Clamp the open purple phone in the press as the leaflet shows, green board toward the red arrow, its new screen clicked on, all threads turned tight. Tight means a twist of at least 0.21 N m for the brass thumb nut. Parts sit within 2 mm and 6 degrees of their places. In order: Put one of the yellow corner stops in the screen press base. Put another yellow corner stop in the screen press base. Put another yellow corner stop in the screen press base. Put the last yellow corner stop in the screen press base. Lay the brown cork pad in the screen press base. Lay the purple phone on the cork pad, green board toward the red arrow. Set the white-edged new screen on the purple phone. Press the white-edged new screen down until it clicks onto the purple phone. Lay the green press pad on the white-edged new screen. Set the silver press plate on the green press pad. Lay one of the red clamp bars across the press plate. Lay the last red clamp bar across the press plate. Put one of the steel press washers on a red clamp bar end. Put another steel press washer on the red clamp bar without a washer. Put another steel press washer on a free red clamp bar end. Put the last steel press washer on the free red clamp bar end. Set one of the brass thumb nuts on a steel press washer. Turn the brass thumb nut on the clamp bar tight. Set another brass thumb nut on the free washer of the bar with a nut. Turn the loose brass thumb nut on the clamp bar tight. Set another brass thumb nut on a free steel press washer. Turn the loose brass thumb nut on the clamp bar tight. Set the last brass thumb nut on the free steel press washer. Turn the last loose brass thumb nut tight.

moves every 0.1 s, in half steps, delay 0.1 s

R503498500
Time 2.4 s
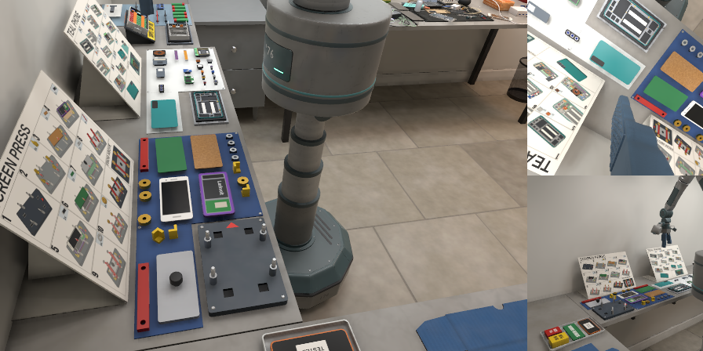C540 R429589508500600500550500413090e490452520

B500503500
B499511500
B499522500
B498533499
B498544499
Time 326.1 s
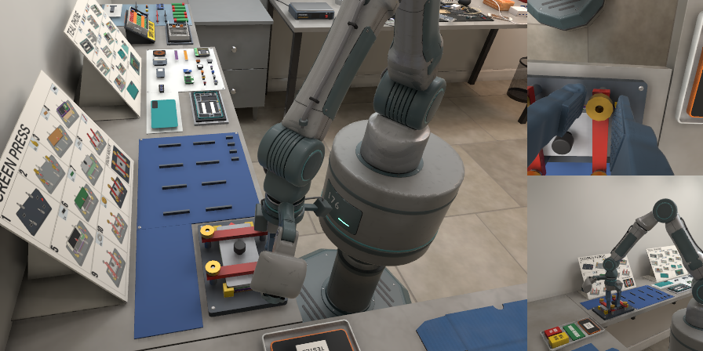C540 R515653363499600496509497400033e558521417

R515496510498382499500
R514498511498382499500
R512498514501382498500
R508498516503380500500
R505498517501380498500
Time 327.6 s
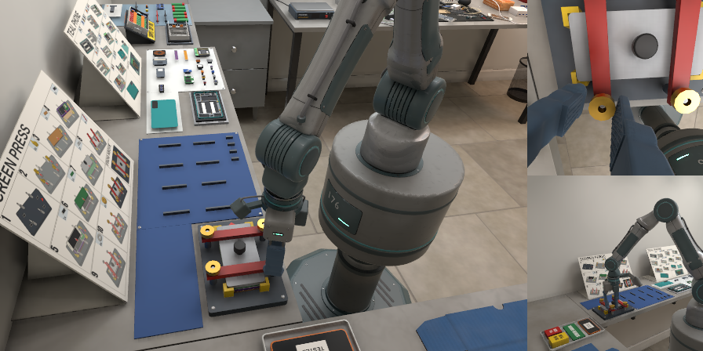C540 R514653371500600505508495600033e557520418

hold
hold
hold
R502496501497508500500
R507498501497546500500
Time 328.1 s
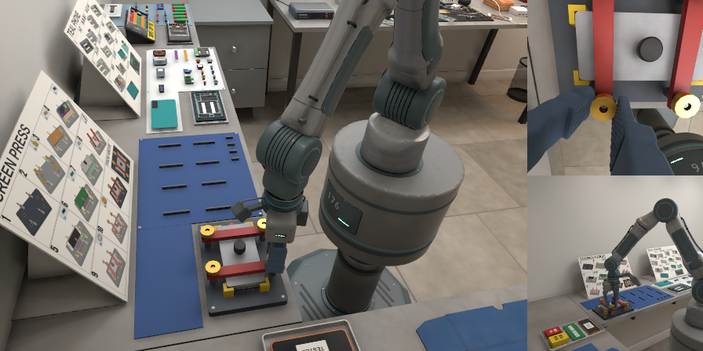C540 R514653370500600505506495600025e557520418

R511498499499588502500
R514498496500612500500
R512498494498618499500
R510498490498618499500
R507498491498616499500
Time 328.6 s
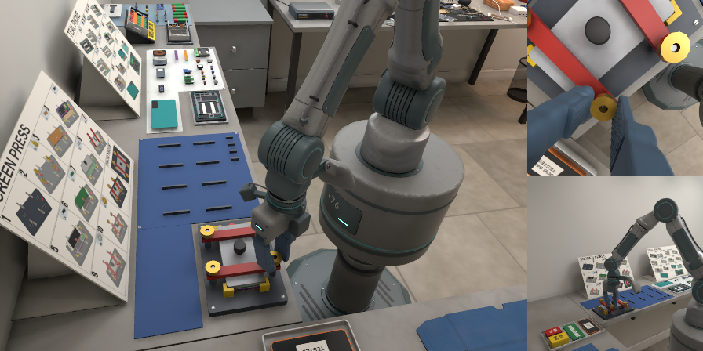C540 R517653369502600503578496562025e558520418

R506498489497616500500
R503498490497618500500
R501498488497618500500
R499498489497618500500
R495498491497616500500
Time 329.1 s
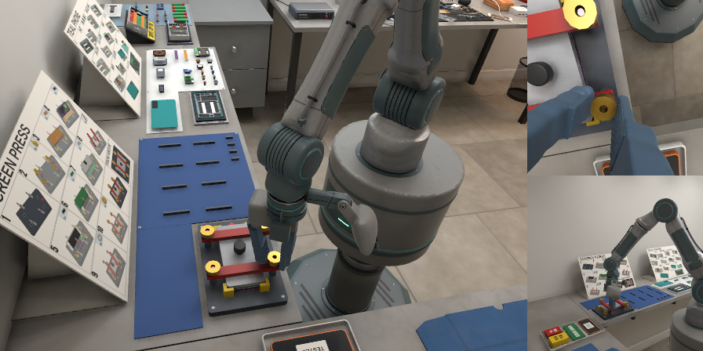C540 R517653366503600499593497464025e558520418

R493498492497616500500
R492498494497618500500
R491498495499618502500
R491498498499618502500
R490498500498616503500
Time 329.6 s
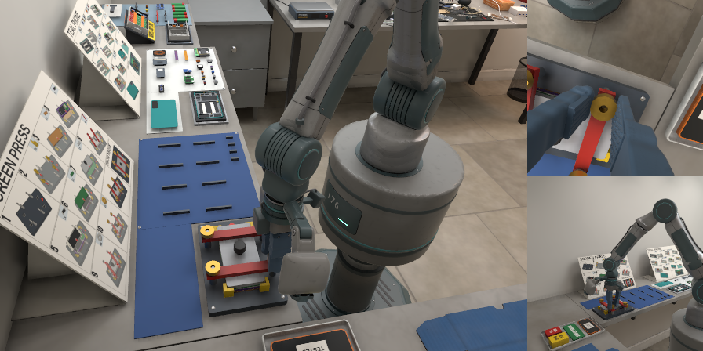C540 R514653364500600497516497401025e557521417

R490498503499618502500
R491498505499618502500
R492498507499618502500
R495498509499616502500
R497498510499616502500
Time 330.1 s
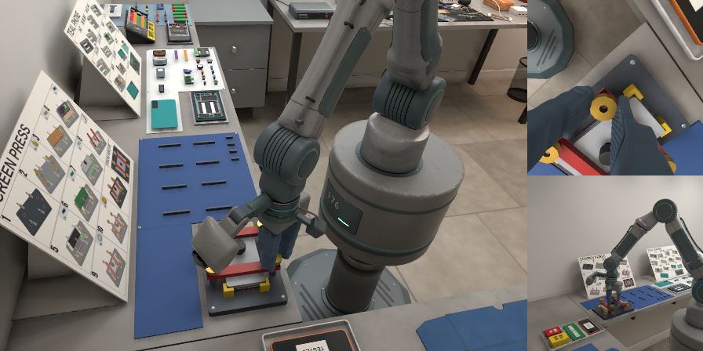C540 R511653365497600498422496437025e557521417

R499498512499618502500
R501498511499618502500
R503498512500610503500
R502498507500572503500
hold
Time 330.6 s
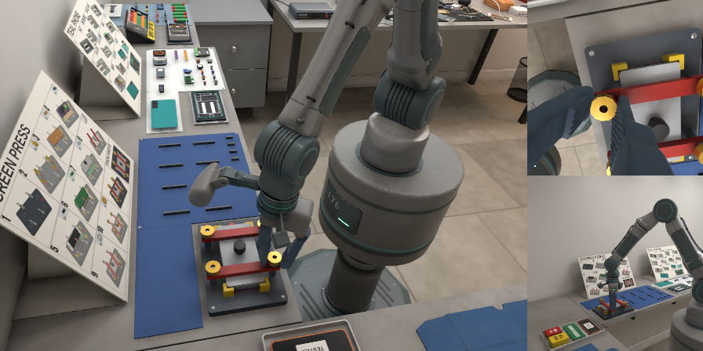C540 R511653368496600502405496531025e557521418

hold
R501496498
R501496498500500500510
R501496498500500500508
hold
hold
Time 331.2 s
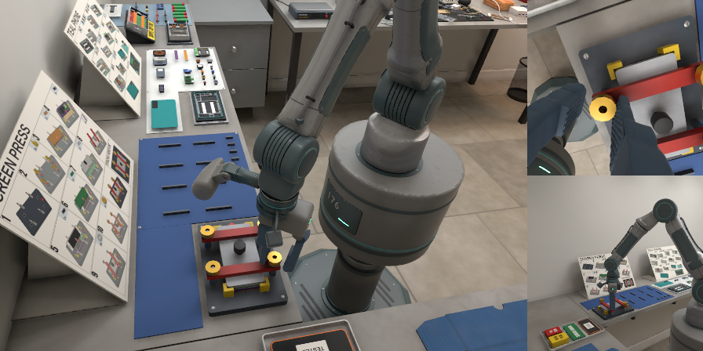C540 R511653368496600502407496536035e557521418

R502498501500494500500
R498498499500474500500
R497498495500446500500
R497498490499416502500
R500498487499394502500
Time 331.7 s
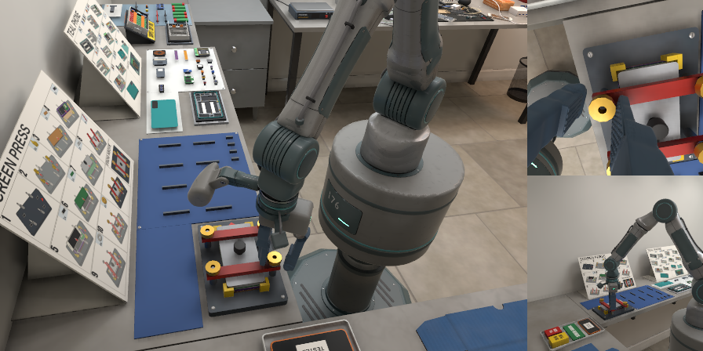C540 R510653368496600501402496519033e557521417

R503496487500384500500
R507496488500382500500
R510498490500384500500
R513498493500384500500
R515498494500382500500
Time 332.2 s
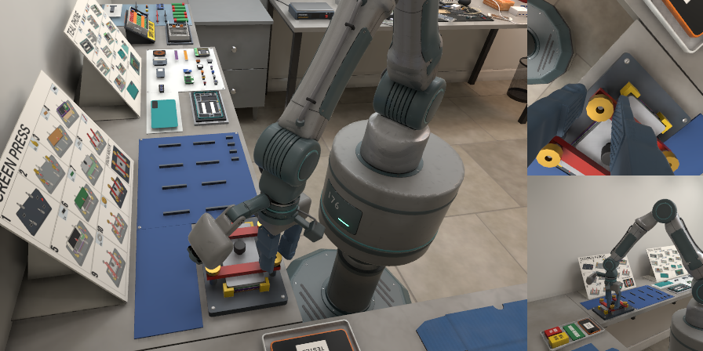C540 R512653364496600498431496428033e557521417

R515496497500382500500
R517496501498382499500
R518498504498382499500
R517498508501382498500
R514498511501384498500
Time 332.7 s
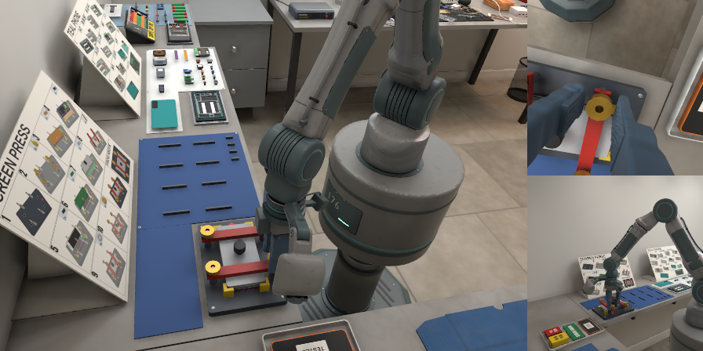C540 R515653363500600496528496404033e558521417

R513498513500384500500
R510498516500382500500
R508496516500382500500
R504496518501382498500
R501498518503382500500
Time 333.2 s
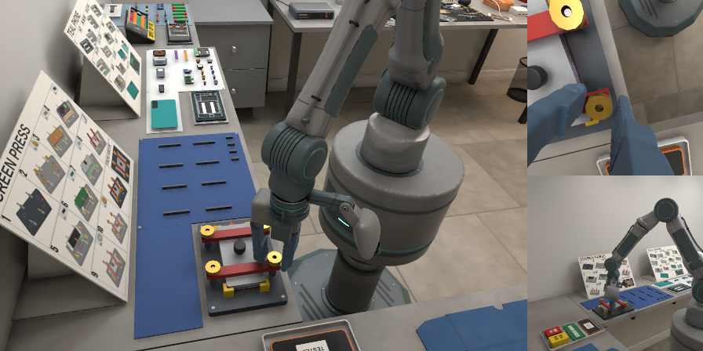C540 R518653366503600498597497477033e558520418

R496498518502382501500
R495498516502382501500
R492498517501384498500
R489498514503384500500
R487498510502382501500
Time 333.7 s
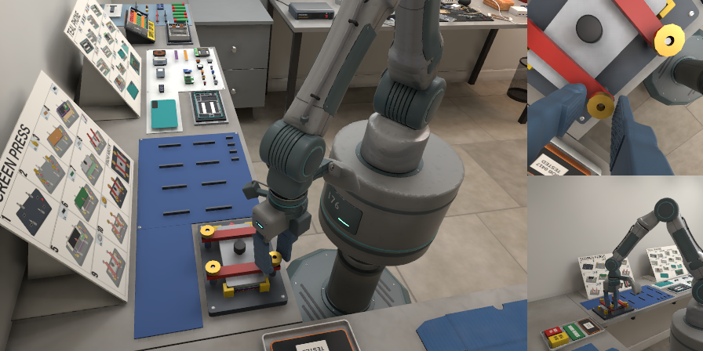C540 R517653370503600503568496573033e558520418

R485498506500382500500
R485498503500386500500
R488498499502404501500
R492496497500428503484
R497496498500460500500
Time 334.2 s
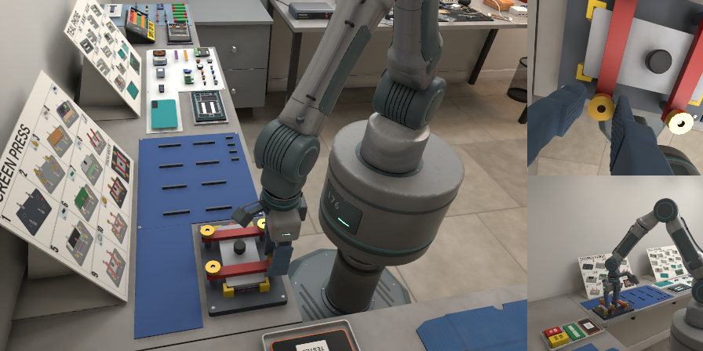C540 R513653371499600504476495597033e557520418

hold
hold
R502498501499510502500
R506498502499550502500
R512498501499596502500
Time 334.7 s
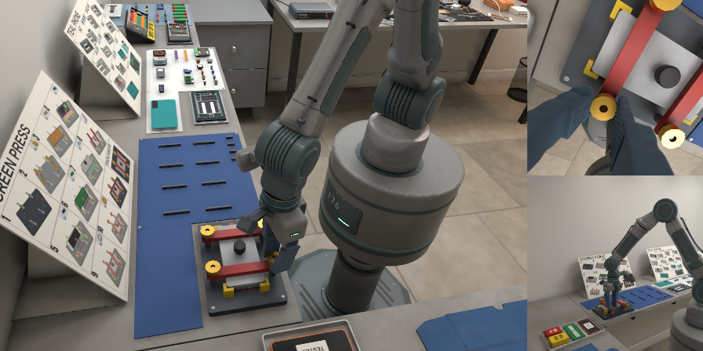C540 R513653370498600505461495592025e557521418

R514498501499620502500
R514498498498624499500
R514498496498624499500
R513498493498624499500
R510498490497626500500
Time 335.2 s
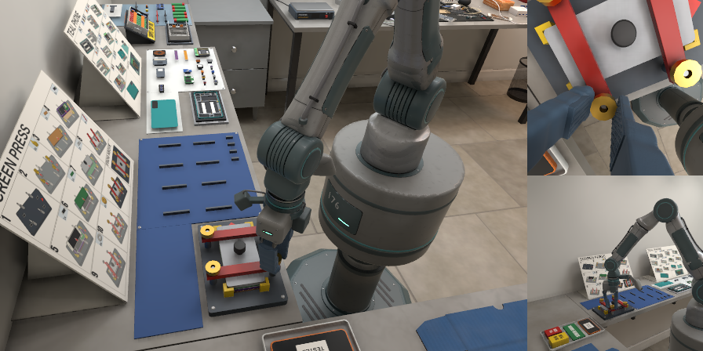C540 R516653370502600504554496584025e558520418

R509498489497626500500
R504498488497624500500
R501498488497624500500
R499498489497624500500
R496498489497624500500
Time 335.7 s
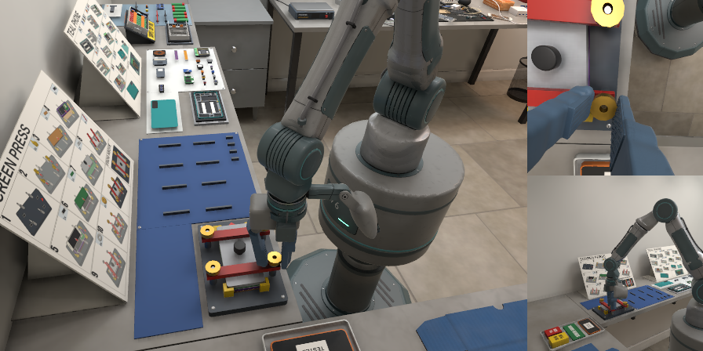C540 R517653366504600500599496488025e558521417

R495498491497624500500
R493498492499626502500
R491498495499626502500
R490498497499624502500
R490498500499624502500
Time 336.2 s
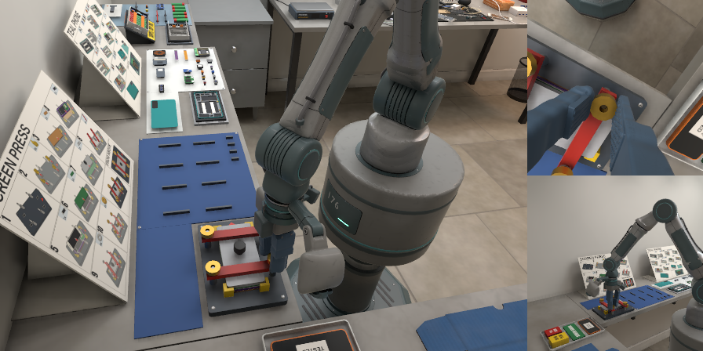C540 R515653364501600497533497406025e557521417

R490498503498624503500
R491498505499624502500
R492498507499624502500
R494498511499626502500
R496498512499626502500
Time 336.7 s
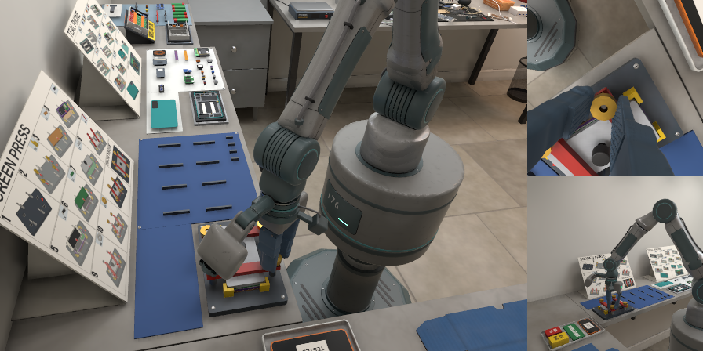C540 R512653365497600498430496428025e557521417

R500498513499626502500
R501498511499616502500
R502498507502574501500
R502498501502530501500
hold
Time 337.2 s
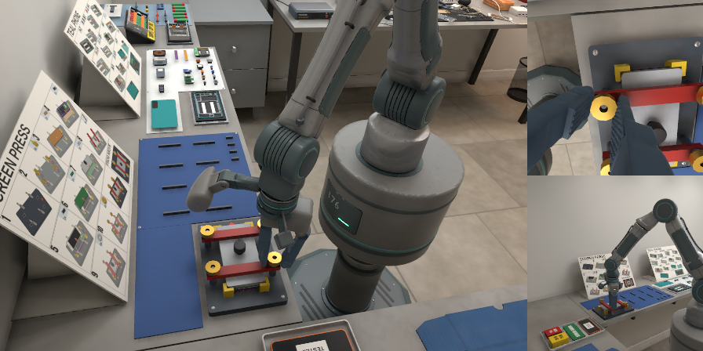C540 R511653368496600501402496518025e557521418

R501498498
R501498498499500502510
R501498498499500502508
hold
hold
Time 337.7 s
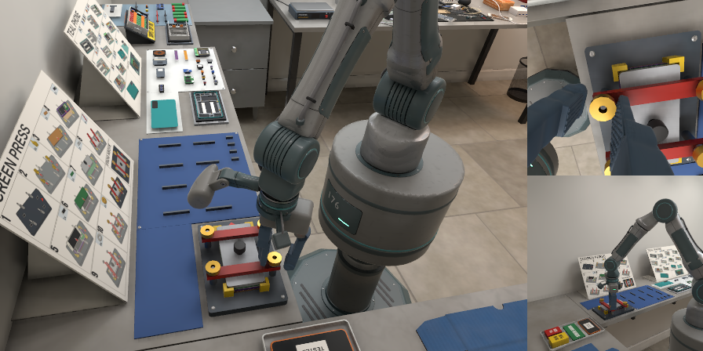C540 R511653368496600501402495522035e557521418

R503498500500494500500
R500496497500472500500
R497496495500446500500
R499498492500416500500
R501498488500396500500
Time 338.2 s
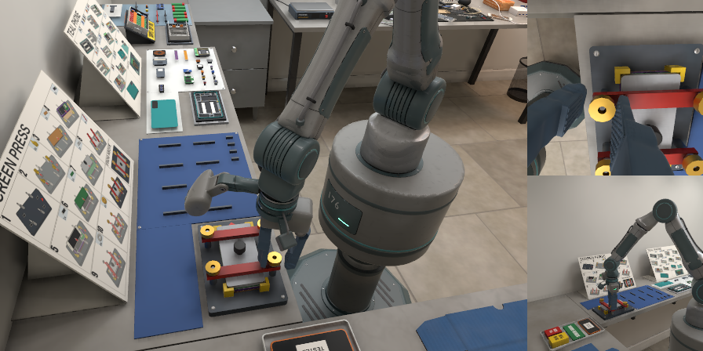C540 R510653367495600501400495503033e557521417

R506498487500384500500
R510496487500382500500
R513498490500382500500
R515496494500382500500
R515498497500382500500
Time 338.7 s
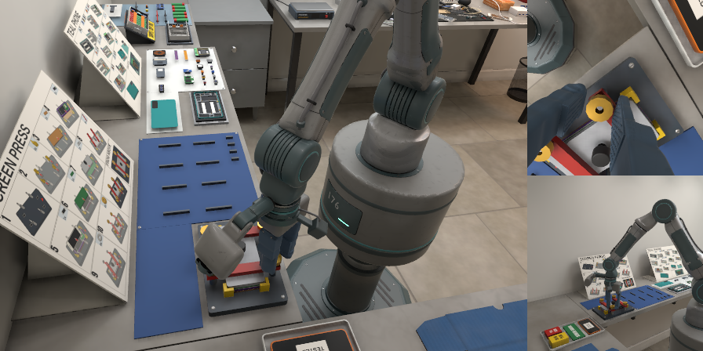C540 R512653363497600497443496418033e557521417

R516498500498382499500
R518498504498382499500
R517496508500384500500
R515496510501384498500
R513498513501382498500
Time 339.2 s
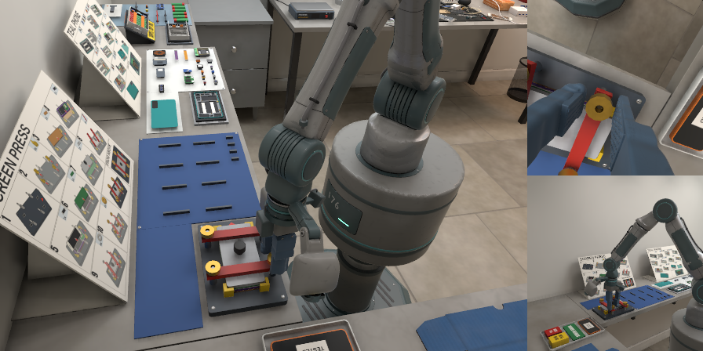C540 R516653363500600496543496410033e558520417

R510500516501382498500
R509498517500382500500
R505496517500382500500
R501496518501382498500
R498498519503384500500
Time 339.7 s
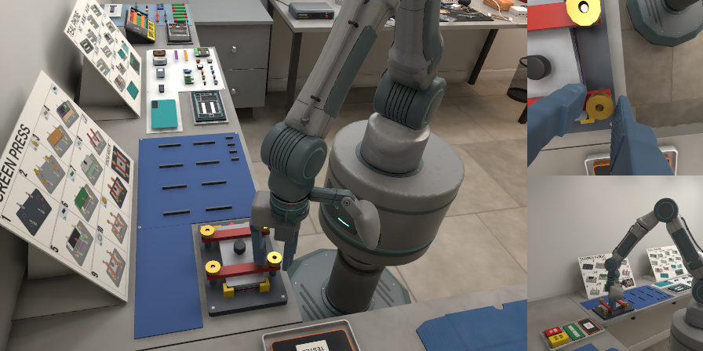C540 R518653366503600499600497493033e558520418

R496498518502384501500
R493498515500382500500
R489498514500382500500
R486498512502382501500
R487498507502382501500
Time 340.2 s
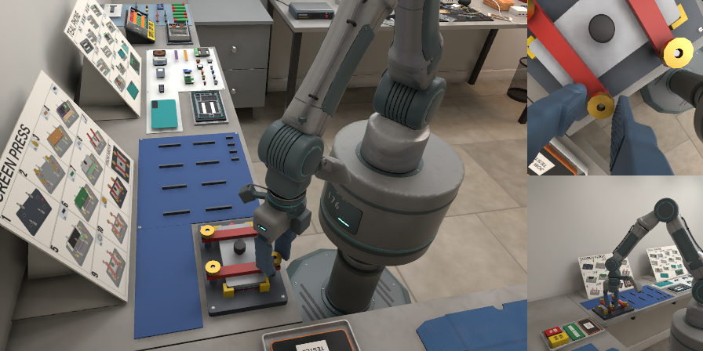C540 R516653370502600503556496583033e558520418

R486498504502382501500
R486498502502386501500
R490498497502404501500
R492498494500428500484
R497498495500460500500
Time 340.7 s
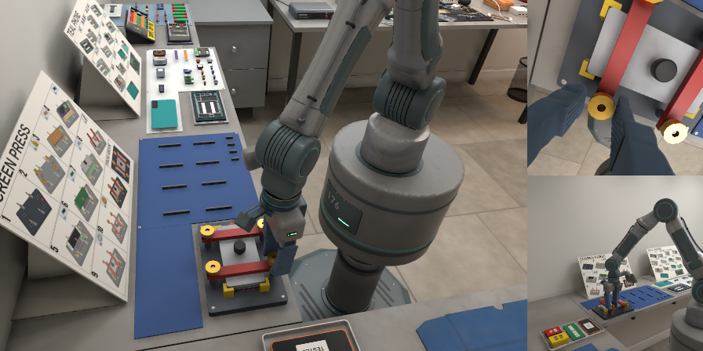C540 R513653371498600505461495592033e557520418

hold
R500496500499500502500
R502496501499510502500
R508496503499550502500
R512496504497596500500
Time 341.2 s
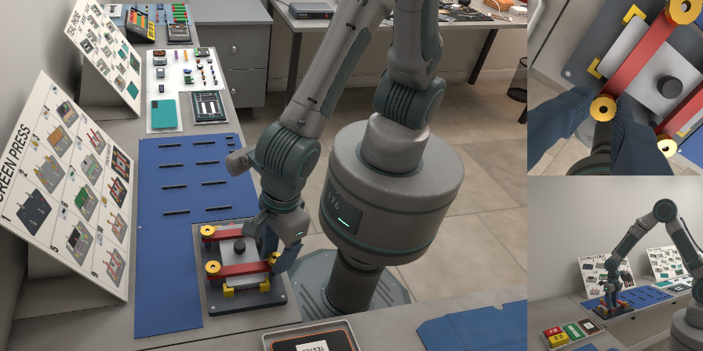C540 R512653370497600504447495584025e557521418

R516496502497620500500
R516496500498624499500
R515496497498624499500
R515496494498626499500
R512496491498626499500
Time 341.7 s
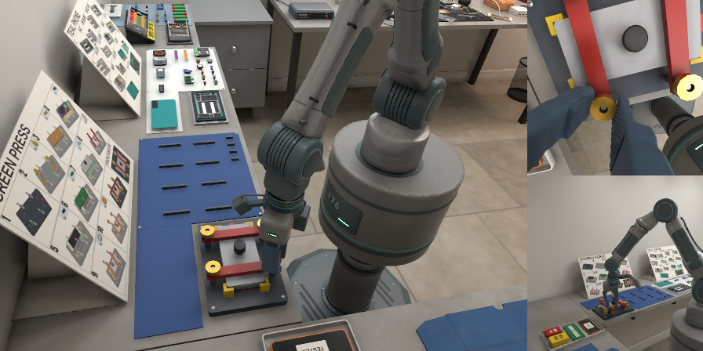C540 R515653370501600504541496591025e558520418

R510496490498624499500
R507496488497624500500
R504496488497624500500
R503496487497624500500
R500496487497624500500
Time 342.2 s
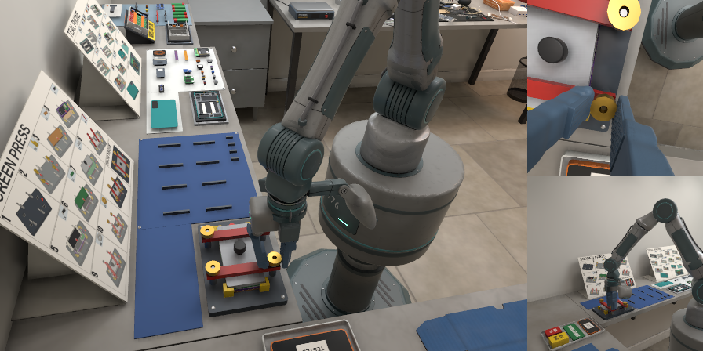C540 R517654367504600501600496503025e558521417

R496496489497624500500
R493496489497624500500
R491496493496624502500
R489496494498626503500
R488496499499626502500
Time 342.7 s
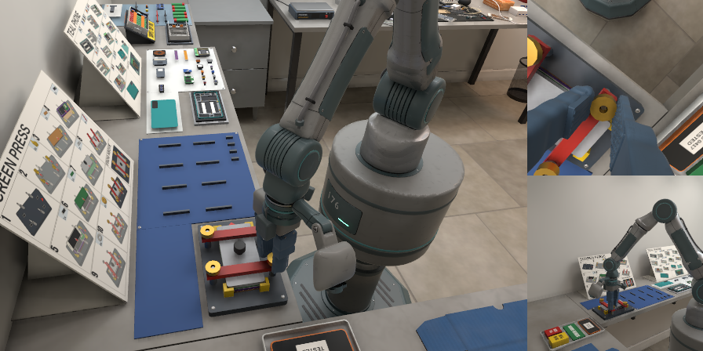C540 R516654364502600497548496412025e557521417

R489496501499624502500
R489496504499624502500
R491496505499624502500
R493496509499626502500
R494496511499626502500
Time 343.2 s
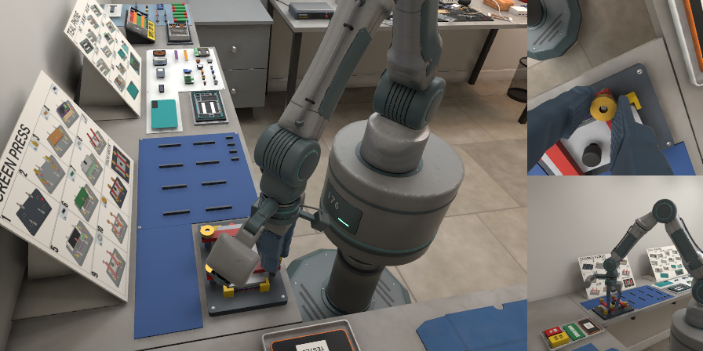C540 R512654364497600497442496418025e557521417

R497496513499624502500
R499496512499616502500
R501496508500576503500
hold
hold
